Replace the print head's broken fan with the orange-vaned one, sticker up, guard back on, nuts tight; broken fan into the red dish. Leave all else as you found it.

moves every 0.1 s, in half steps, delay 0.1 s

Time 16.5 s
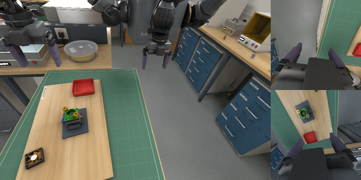C544 R429564346500600500401500485094e419485420 L532585384500600500401500484094e601487401

hold
B503503500
B510510500
B520520500
B529529500
B536536499
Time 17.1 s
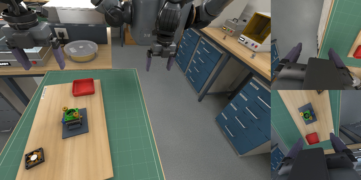C544 R436564341500600500401500485094e424485416 L539585379500600500401500484094e606487398

B540540499
B542542499
B541542500
B538538500
B532532500
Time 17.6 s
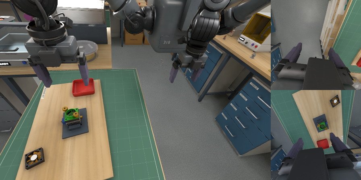C544 R461564322500600500401500485094e449485399 L565585360500600500401500485094e631487379

B524525499
B515516499
B506506500
hold
hold
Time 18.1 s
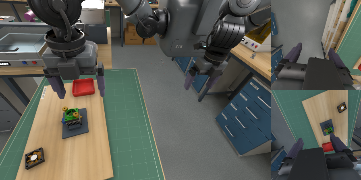C544 R472564314500600500401500485094e462485389 L575585352500600500401500485094e645487370

hold
hold
hold
R491514505500508500460
R482530510500520500460e488508507
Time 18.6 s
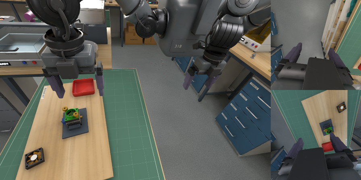C544 R471564315500600500401500486094e462485389 L575585353500600500401500485094e644487370

R472548516500532500460e482514512
R461562522500540500500e467530514
R455572524500546500500
R455576524500548500460
R458572522498546501461
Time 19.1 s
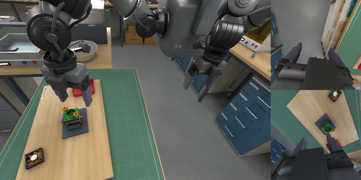C544 R462580320500600500402500521064e454492392 L575585353500600500401500485094e644487370

R464568519498542501500
R473558514500534500500
R480546511500526500500
R488532505500516500500
R496520501500508500500
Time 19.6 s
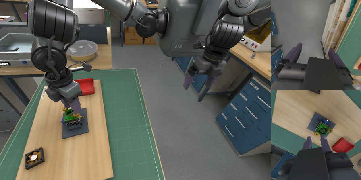C544 R454596324500600500414500552032e445505395 L575585353500600500401500485094e644487370

R498510501
hold
hold
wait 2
R500512500
R500524500
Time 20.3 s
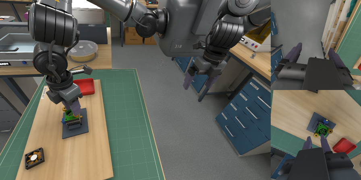C544 R454598324500600500416500554032e444507395 L575585353500600500401500485094e644487370

R498530501
R498530501e498508494
R500524500
R500516500
hold
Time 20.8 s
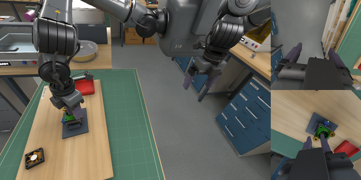C544 R454605325500600500416500553032e443509393 L575585353500600500401500485094e644487370

hold
hold
R500500500500500500467
hold
hold
hold
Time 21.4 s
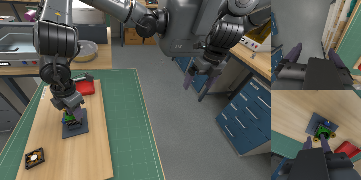C544 R453606325500600500416500554029e443510393 L575585353500600500401500485094e644487370

hold
hold
R500500500501476502500
R500500500501432502500
R500500500500400500500
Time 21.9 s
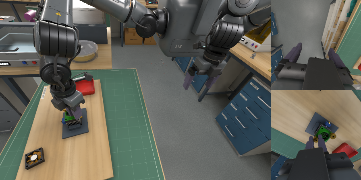C544 R454606324500600500409500541019e443509393 L575585353500600500401500485094e644487370

R498500501500392500500e519468495
R498500501500390500500
R498500501500390500500
R498500501500390500500
R497500500498392501500e522468489
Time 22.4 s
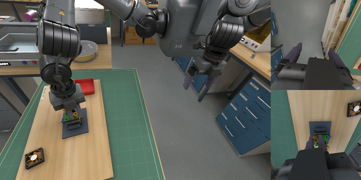C544 R454606324501600500419500442019e448502391 L575585353500600500401500485094e644487370

R497500500498392501500
R497500500500392503500
R497500500500390503500
R497500500498390501500e530472486
R497500500498390501500
